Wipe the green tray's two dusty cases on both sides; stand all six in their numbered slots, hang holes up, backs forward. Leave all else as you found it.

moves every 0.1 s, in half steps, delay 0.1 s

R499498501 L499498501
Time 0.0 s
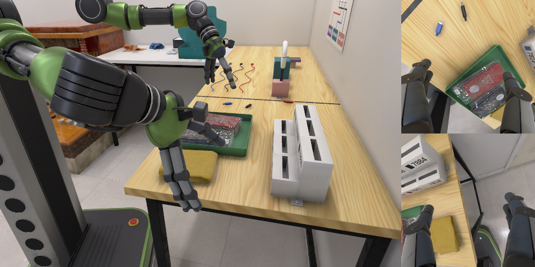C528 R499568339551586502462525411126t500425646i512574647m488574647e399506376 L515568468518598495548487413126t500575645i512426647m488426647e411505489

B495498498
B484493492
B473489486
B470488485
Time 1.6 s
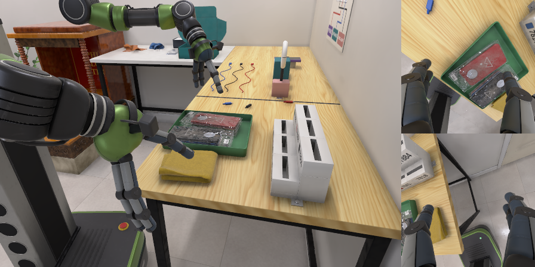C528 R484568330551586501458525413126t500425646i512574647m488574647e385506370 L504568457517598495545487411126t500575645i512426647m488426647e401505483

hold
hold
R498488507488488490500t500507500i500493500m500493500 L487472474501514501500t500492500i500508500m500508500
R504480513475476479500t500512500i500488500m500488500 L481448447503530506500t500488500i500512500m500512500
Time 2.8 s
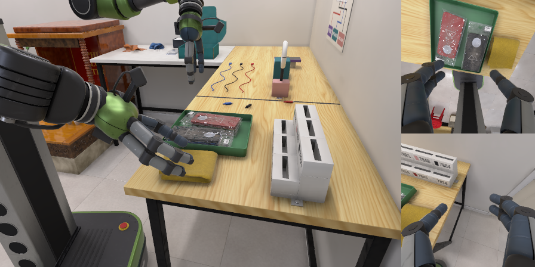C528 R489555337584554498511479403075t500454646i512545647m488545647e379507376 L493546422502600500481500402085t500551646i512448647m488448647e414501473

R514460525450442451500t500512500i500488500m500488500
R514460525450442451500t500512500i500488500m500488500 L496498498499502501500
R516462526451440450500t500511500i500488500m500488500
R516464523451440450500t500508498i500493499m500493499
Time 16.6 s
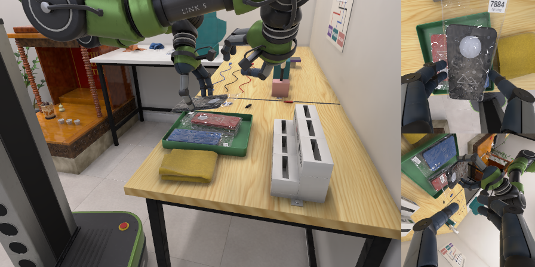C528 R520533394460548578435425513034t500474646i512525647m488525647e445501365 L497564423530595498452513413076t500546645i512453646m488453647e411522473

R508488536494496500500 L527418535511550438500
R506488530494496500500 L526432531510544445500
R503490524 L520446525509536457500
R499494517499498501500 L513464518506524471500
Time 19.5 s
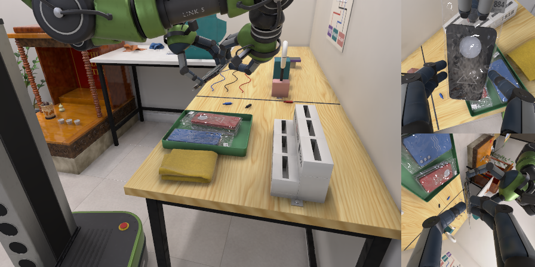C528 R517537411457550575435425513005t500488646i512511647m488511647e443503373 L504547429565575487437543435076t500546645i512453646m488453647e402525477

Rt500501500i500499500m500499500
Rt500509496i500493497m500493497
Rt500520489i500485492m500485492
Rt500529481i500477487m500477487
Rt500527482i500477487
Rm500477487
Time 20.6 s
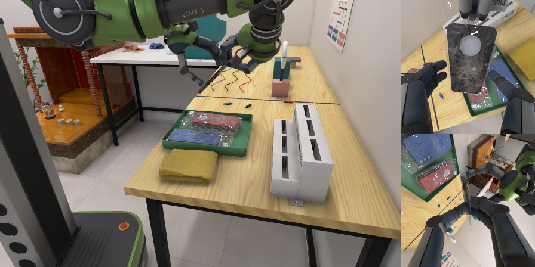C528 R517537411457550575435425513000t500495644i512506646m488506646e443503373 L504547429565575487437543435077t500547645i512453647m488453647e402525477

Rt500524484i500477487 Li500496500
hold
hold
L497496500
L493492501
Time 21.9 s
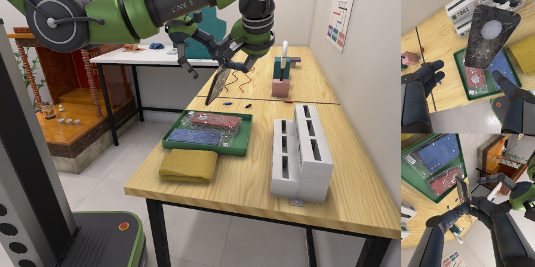C528 R515538408466564569432433529000t500495643i512506646m488506646e437508374 L502545438553585494441531425087t500553645i512448647m488448647e406524478

R451494467433528469500 L519538545493472522500
R445496466431526463500t500524486i500476487m500476487 L519540539495478521500
R441498465428522457500 L518540535496482522500
R439504463427518453500 L520540531498484524500
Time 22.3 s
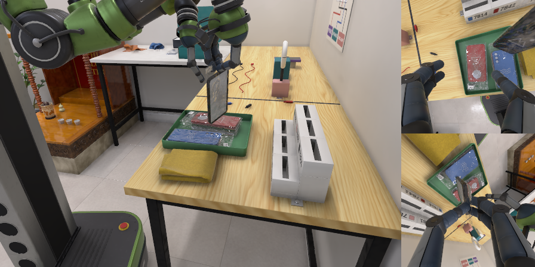C528 R508538402488589545430461560000t500495643i512506646m488506646e424516379 L505551446541591498451520415087t500553645i512448647m488448647e410523479

R438510465427512447500 L519542529498484524500
R436516466429504446500 L519540526498486524500
R435524467432494443500 L517540522499486523500
R436534469435486443500 L516536521499488523500
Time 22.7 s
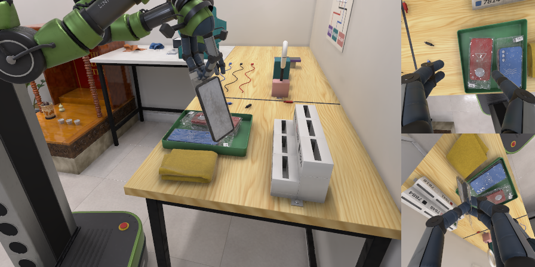C528 R499540396517598506431508572000t500495644i512506646m488506646e403524381 L508558451528596500457513411087t500553645i512448647m488448647e416521479

R440544473440478444500 L516534518499488523500
R443554479447468445500 L515532516499488523500
R448560482454460450500 L514530515498490521500
R451564485461456454500 L511526512499492520500
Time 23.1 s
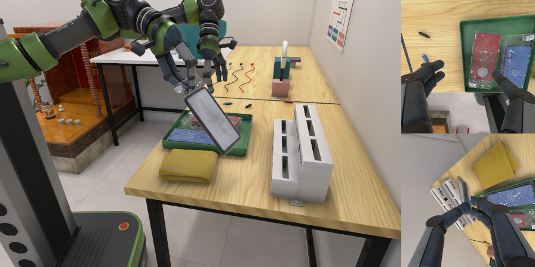C528 R490546390548584476435552555000t500495644i512506646m488506646e378526372 L511565454515599501462507408087t500553645i512448647m488448647e424518480

R454562485466454460500 L508520512498494518500
R457556485470456468500 L505514512499498517500
R467544487476464476500 L502508509499502514500
R478526493
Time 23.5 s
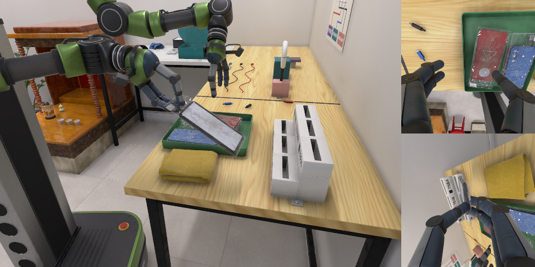C528 R484555387572565475441576526000t500495644i512506646m488506646e360523361 L512569456504600500465502406087t500553645i512448647m488448647e430514480

hold
L499500501
hold
hold
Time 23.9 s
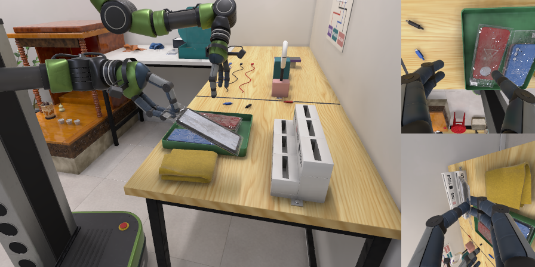C528 R481558386578559478443581516000t500495644i512506646m488506646e355522359 L513569456500600500464500407087t500553645i512448647m488448647e433513480

R489524502
R476552506
R460584510
R450606513
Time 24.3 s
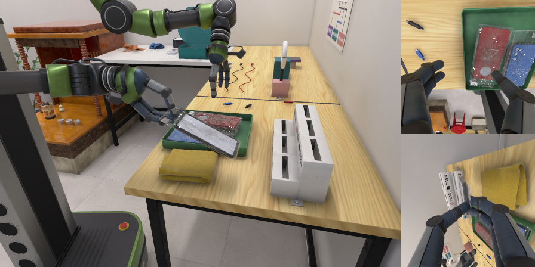C528 R479563387578559478443581516000t500495644i512506646m488506646e355522358 L513569456500600500464500407087t500553645i512448647m488448647e433513480

R447622513
R451626512
R463618510
R470600503
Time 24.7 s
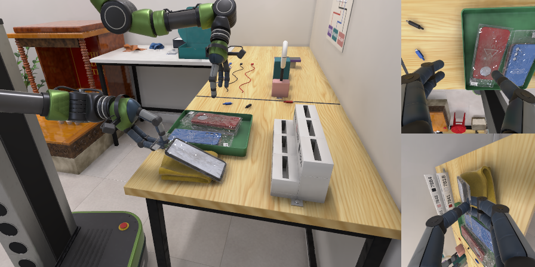C528 R472583389578558478444581516000t500495644i512506646m488506646e359522356 L513569456500600500464500407087t500553645i512448647m488448647e433513480

R473566479t500523486i500476486m500476485
R473536465
R487514501
R502506552t500525483i500477486m500477486
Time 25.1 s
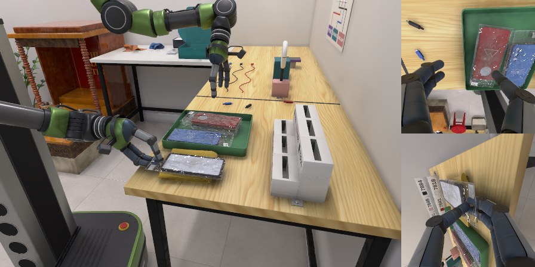C528 R468593386579558478444582516000t500495644i512507647m488507647e362523357 L513569456500600500464500407087t500553645i512448647m488448647e433513480

R510504573
hold
R492502491
R477500437
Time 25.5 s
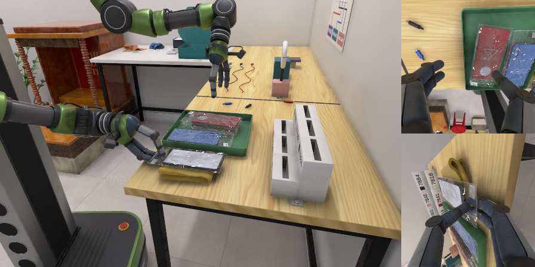C528 R469594395579558478445582516000t500496643i512507647m488507647e367524360 L513569456500600500464500407087t500553645i512448647m488448647e433513480

R471500421
R477502445
R497502511
R513502567
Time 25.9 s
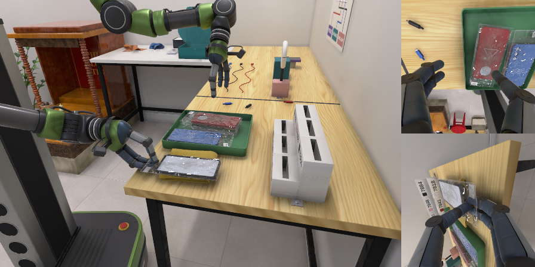C528 R465594385579558478444582516000t500496643i512507647m488507647e360523356 L512569456500600500464500407087t500553645i512448647m488448647e433513480

R518502581
R510502558
R490502492
R472500436
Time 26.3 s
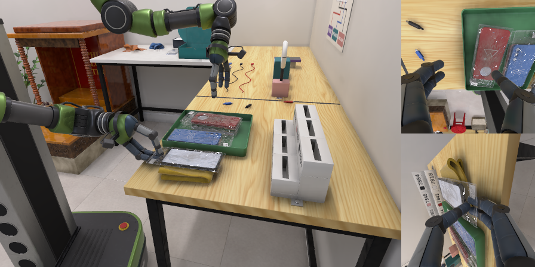C528 R468594396579558478445582516000t500496642i512508647m488508647e367524359 L513569456500600500464500407087t500553645i512448647m488448647e433513480

R468502421
R476502444
R494502511 L499498499
R510502570
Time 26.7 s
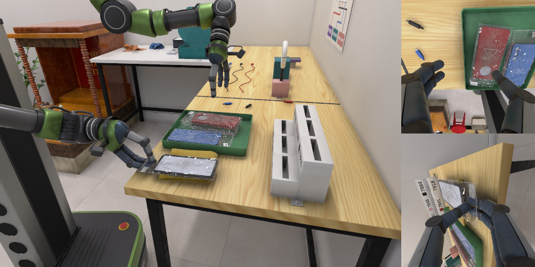C528 R463594386579558478444582516000t500496642i512508647m488508647e361522355 L512569456500600500464500407087t500553645i512448647m488448647e433513480

R515502584
R507502558
R486502491
R467500438
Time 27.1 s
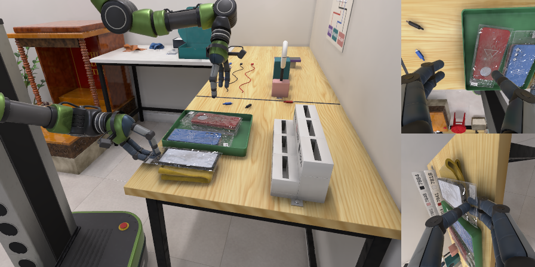C528 R465594396579558478445582516000t500496642i512508647m488508647e368524358 L513569456500600500464500407087t500553645i512448647m488448647e433513480

R464500422
R473500446
R484502512
R490502569
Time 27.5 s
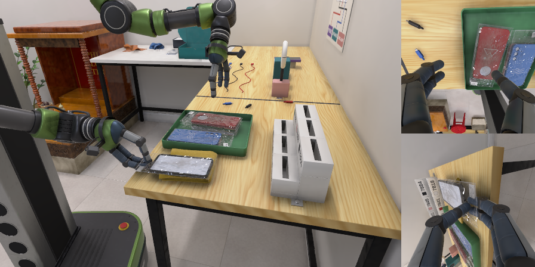C528 R460594387579558478444582516000t500496642i512508647m488508647e361522353 L512569456500600500464500407087t500553645i512448647m488448647e433513480

R492502583
R489502559
R470502500
R450500451
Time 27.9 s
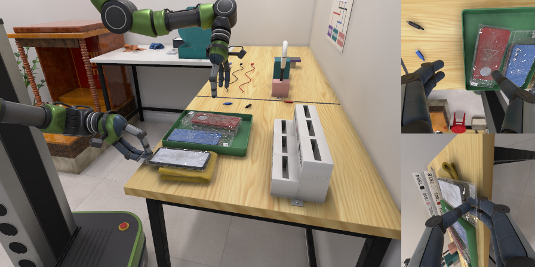C528 R459594397579558478445582516000t500496642i512508647m488508647e368524354 L513569456500600500464500407087t500553645i512448647m488448647e433513480

R448500437
R461500457
R477502516
R486502567500500503500
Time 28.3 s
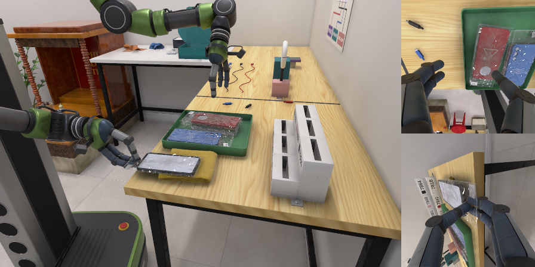C528 R452594389579558478444582516000t500496642i512508647m488508647e365521347 L512569456500600500464500407087t500553645i512448647m488448647e433513480

R491500582
R489500556
R470500497
R451500447
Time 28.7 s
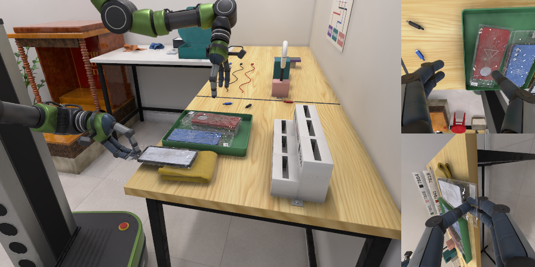C528 R451594400578558478444582515000t500496642i512508647m488508647e372523351 L513569456500600500464500407087t500553645i512448647m488448647e433513480

R452500436
R464500455t500523486i500475486m500475486
R481500515
R490500566
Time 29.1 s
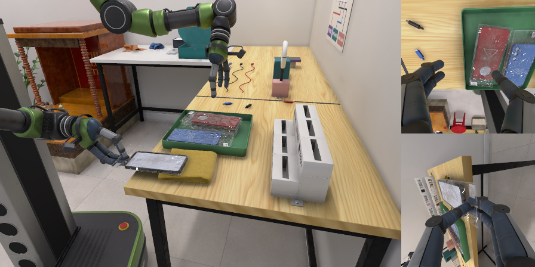C528 R444594392579558479444581515000t500496642i512508647m488508647e372521343 L512569456500600500464500407087t500553645i512448647m488448647e433513480

R494500579
R493500555
R478500493
R463500445
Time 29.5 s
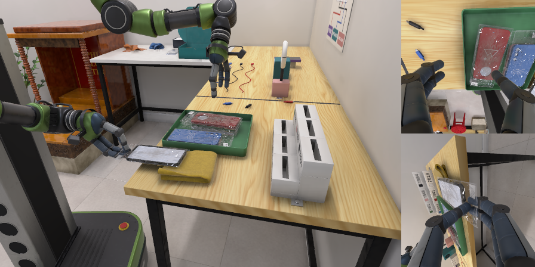C528 R443594402578558478444581515000t500496642i512508647m488508647e376523350 L513569457500600500464500407087t500553645i512448647m488448647e433513480

R463500430
R474500454
R492500512
R504500564
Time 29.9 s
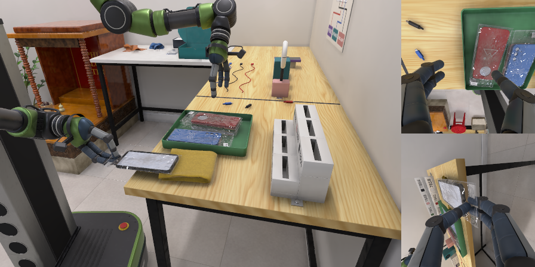C528 R438594393578558479444581515000t500497642i512508647m488508647e378521342 L513569456500600500464500407087t500553645i512448647m488448647e433513480

R508500577
R507492558
R512464522
R520426492
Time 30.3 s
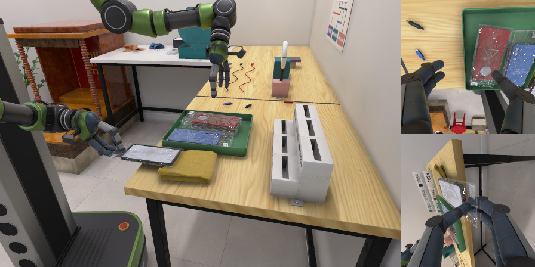C528 R439594403578558478444581515000t500497642i512508647m488508647e379523350 L513569457500600500464500407087t500553645i512448647m488448647e433513480

R530386470
R536358459
R537356461
R531370466
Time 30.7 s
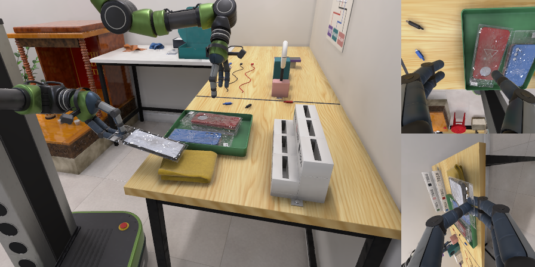C528 R444576399577560478442580516000t500497642i512507647m488507647e374520340 L513569456500600500464500407087t500553645i512448647m488448647e433513480

R521412478
R509452489
hold
hold
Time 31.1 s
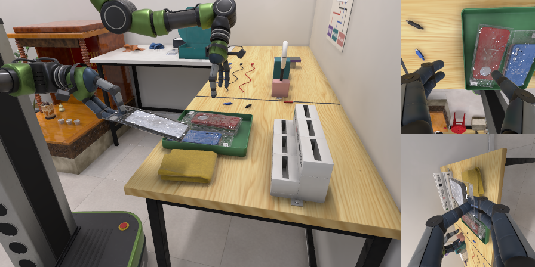C528 R448562396577560478443580516000t500497642i512507647m488507647e367516334 L513569456500600500464500407087t500553645i512448647m488448647e433513480

hold
hold
R506482497518506502500
R516462494539514505500
R526442490563522507500
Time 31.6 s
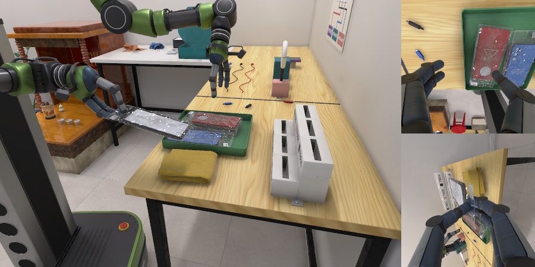C528 R448561396577560479443580518000t500497642i512507647m488507647e366516333 L513569456500600500464500407087t500553645i512448647m488448647e433513480

R530430489579528509500
R535430487586532508500
R535434487589536505500
R537442488591540501500
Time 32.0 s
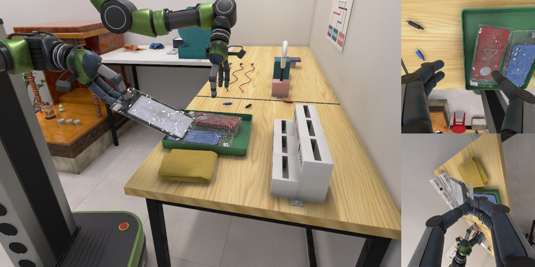C528 R453552394572569494444562555000t500497642i512507647m488507647e356514335 L513569456500600500464500407087t500553645i512448647m488448647e433513480

R536450489589544500500
R536460489586548497500
R535468487585550495500
R533478489585552492500
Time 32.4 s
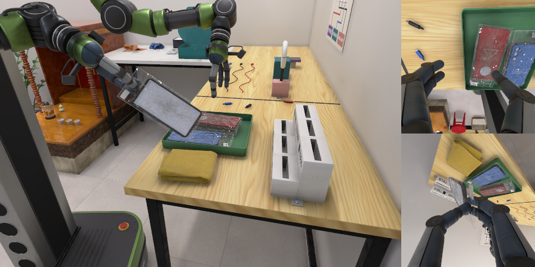C528 R459544392572568513462524589000t500497642i512507647m488507647e347515344 L513569456500600500464500407087t500553645i512448647m488448647e433513480

R533486489584554491500
R532494490581556491500
R532502490578558491500
R533510492578560491500
